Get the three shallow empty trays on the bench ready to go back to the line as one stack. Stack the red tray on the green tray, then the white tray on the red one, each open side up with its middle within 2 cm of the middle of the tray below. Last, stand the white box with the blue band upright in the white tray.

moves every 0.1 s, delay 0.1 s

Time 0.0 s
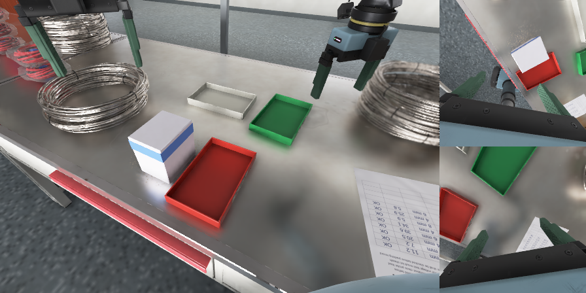C545 R566562355500600500595500532110e609495295 L448539334500600500595500531110e408497273

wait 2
R502500500500501500500
R506500499500503500500
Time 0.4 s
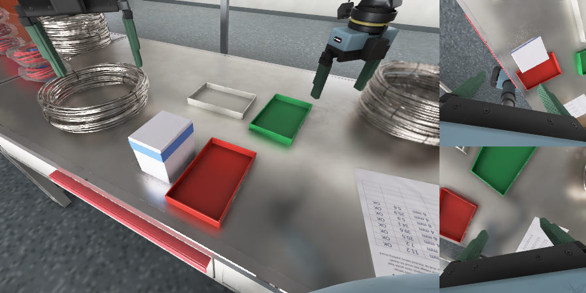C545 R566562355500600500595500532110e609495295 L448539334500600500595500531110e408497273

R510501498500505501500
R513502497501507502500
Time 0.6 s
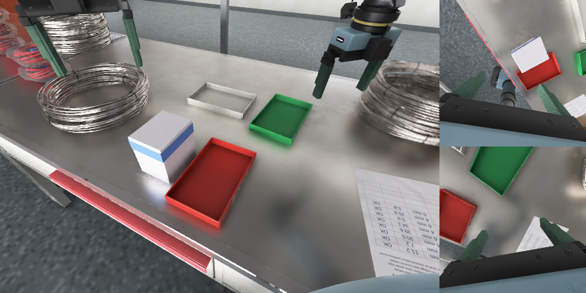C545 R569562355500600500596501528110e610495294 L448539334500600500595500531110e408497273

R517503497501509502500e511503489
R519503496500511502500e511503488
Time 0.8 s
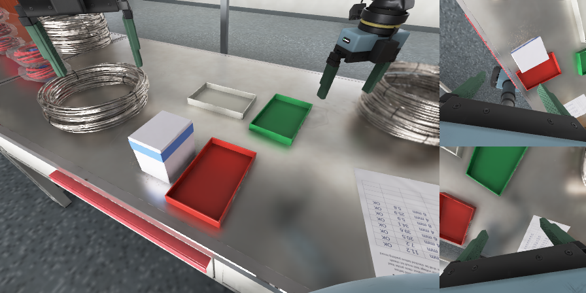C545 R571563355498600501597502523110e612496293 L448539334500600500595500531110e408497273

R519505494500513503500e514507487
R520508492499514504500e516511485
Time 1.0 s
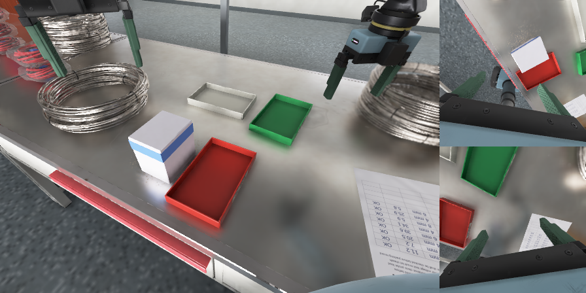C545 R576564353496600501599504512110e616498288 L448539334500600500595500531110e408497273

R521510491499514505500e517514485
R519513491499515505500e518517484
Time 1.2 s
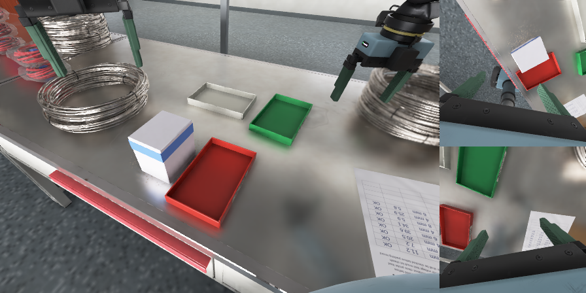C545 R581566351492600501600508501110e620501285 L448539334500600500595500531110e408497273

R516517490498516506500e517520486
R512520488497516507500
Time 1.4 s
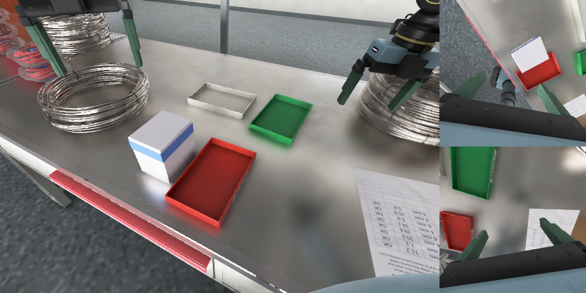C545 R585569349488599501599512489110e624505282 L448539334500600500595500531110e408497273

R506522488496516508500
R500525488495515509500e513529491
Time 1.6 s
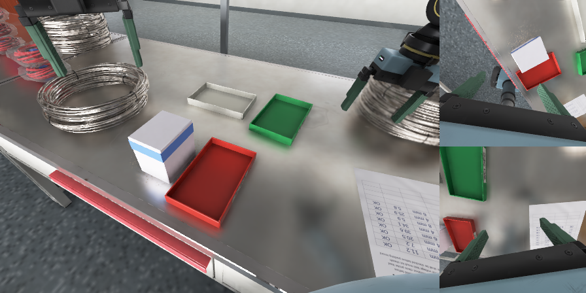C545 R586573347483599500596517480110e626508280 L448539334500600500595500531110e408497273

R493527489494514509500e512534494
R485528490493513509500e509536498
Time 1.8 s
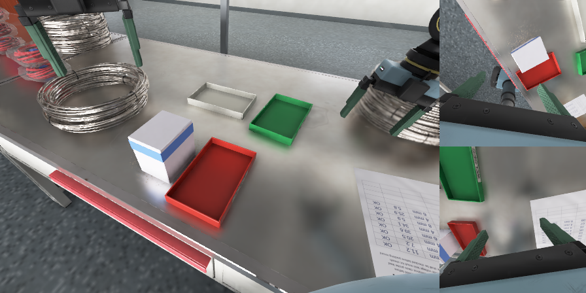C545 R585580344474597498591523465110e630518277 L448539334500600500595500531110e408497273

R477528490493511510500e505536502
R469527491493509510500e503537505
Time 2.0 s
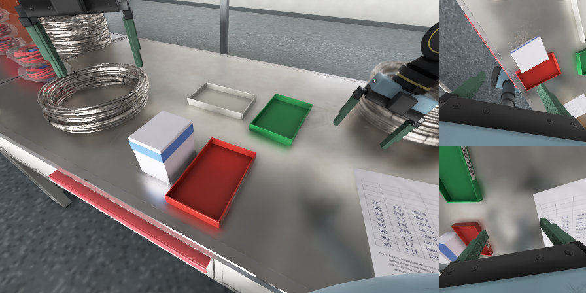C545 R581585342469595496587526458110e631522277 L448539334500600500595500531110e408497273

R461524492492507509500
R455521492492506508500
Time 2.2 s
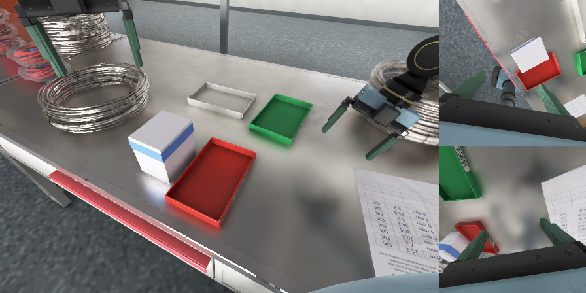C545 R574590340462592493582530451110e631530278 L448539334500600500595500531110e408497273

R451518491492504507500e490530520
R447513491492501506500e486525524
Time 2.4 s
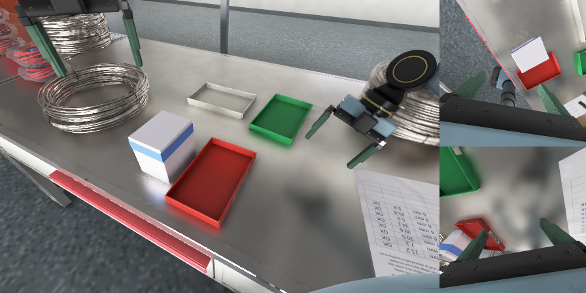C545 R564595338456589489578531445110e630538281 L448539334500600500595500531110e408497273

R444509491493499505500e482522528
R444507488493498503500e480517529
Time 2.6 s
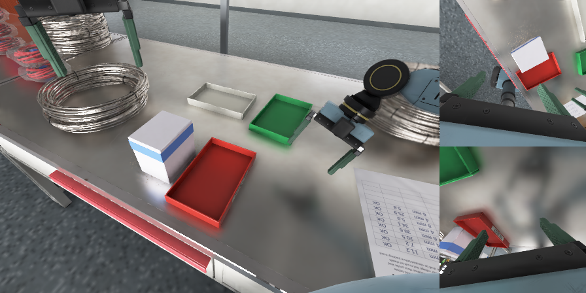C545 R552597336453587484576531444110e627544287 L448539334500600500595500531110e408497273

R447503487494497500500e478511530
R450499486496496499500e476506530
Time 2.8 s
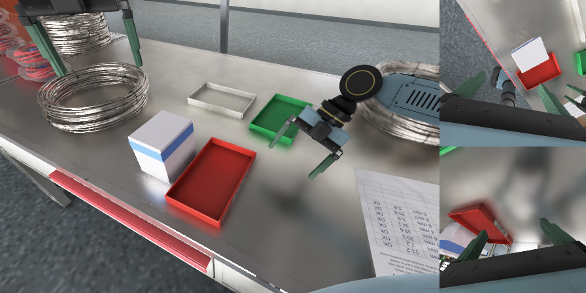C545 R537598333452585477578529444110e620549296 L448539334500600500595500531110e408497273

R453498485497496497500e474502530
R458498484498496496500e473496529
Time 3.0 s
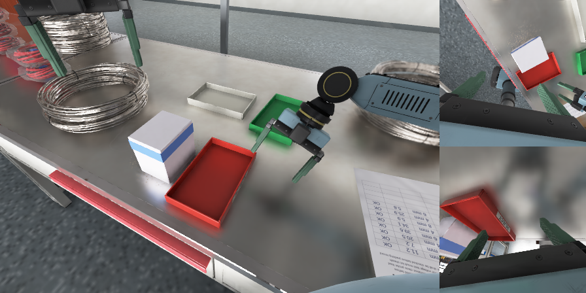C545 R529598330454585474579527445110e617549300 L448539334500600500595500531110e408497273

R463497484499496494500e473491528
R469497485501496493500e474488525
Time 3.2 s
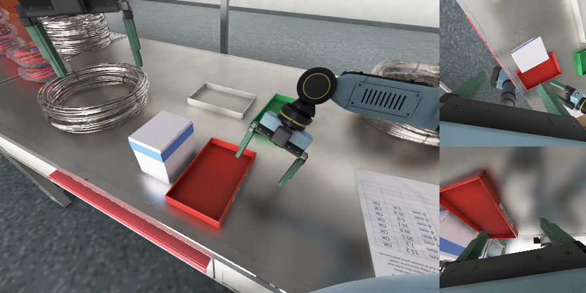C545 R520598326458586472582523447110e611549306 L448539334500600500595500531110e408497273

R475497486502496492500e473485523
R480498487502496492500e475481520
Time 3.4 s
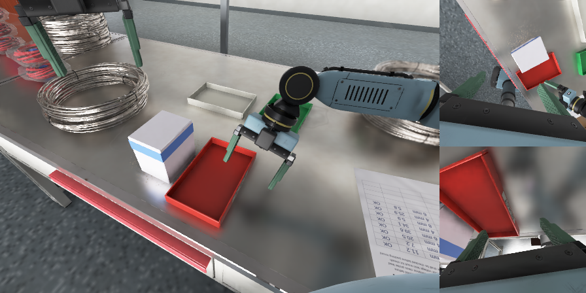C545 R514597323464589472585518450110e605546312 L448539334500600500595500531110e408497273

R485499489503497492500e476479517
R489499491504498491500e479480514
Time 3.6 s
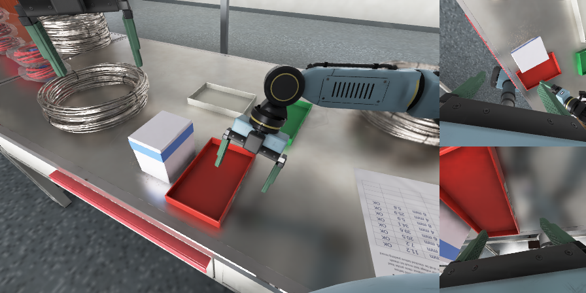C545 R509597320472592473588513453110e597540318 L448539334500600500595500531110e408497273

R492499493504499491500e480479512 Le500499500
R495500495504499492500e482479509 Le501499500
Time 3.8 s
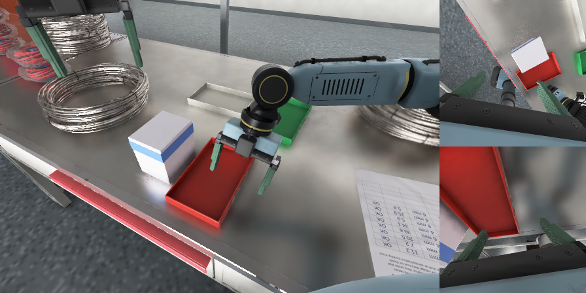C545 R507597318477594475589509454110e595538319 L448539334500600500595500531110e408498273

R498500497504499493500e484481507
R499500498504500494500e486482505
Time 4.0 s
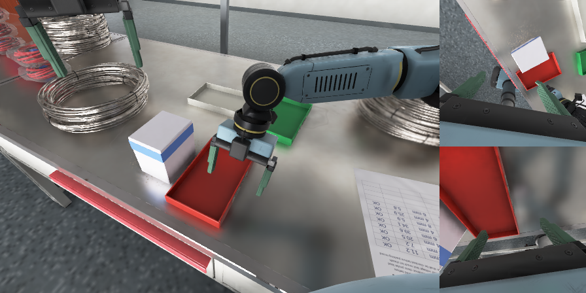C545 R507597317483596478589505455110e591533321 L448539334500600500595500531110e408497273

R500500499504500495500
R501500499503500495500e492488502
